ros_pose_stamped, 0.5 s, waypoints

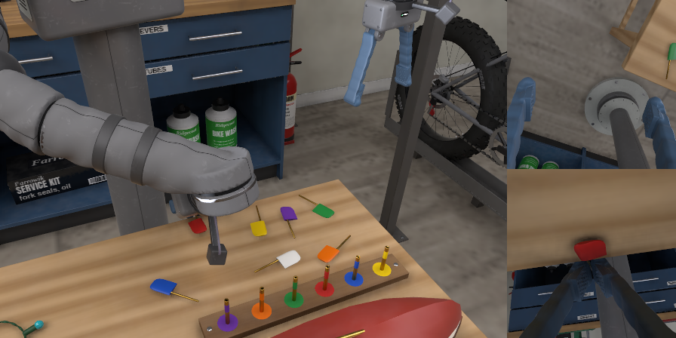R 460 -50 10, -68 14 -72, -20 -98 0, 2. L 546 308 178, 0 0 -100, 0 -100 0, 124. Camera 1018 -319 532, -66 48 -58, 59 81 0
right_pose: {position: {x: 0.4599, y: -0.0500, z: 0.0098}, orientation: {x: -0.923, y: 0.095, z: 0.370, w: 0.038}}
right_gripper: {position: 0.0015}
left_pose: {position: {x: 0.5462, y: 0.3080, z: 0.1782}, orientation: {x: 1.000, y: 0.001, z: 0.000, w: 0.000}}
left_gripper: {position: 0.1240}

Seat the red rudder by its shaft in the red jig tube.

right_pose: {position: {x: 0.5469, y: -0.0360, z: 0.0567}, orientation: {x: -0.985, y: 0.108, z: 0.132, w: 0.010}}
right_gripper: {position: 0.0000}
left_pose: {position: {x: 0.5462, y: 0.3079, z: 0.1782}, orientation: {x: 1.000, y: 0.001, z: 0.000, w: 0.000}}
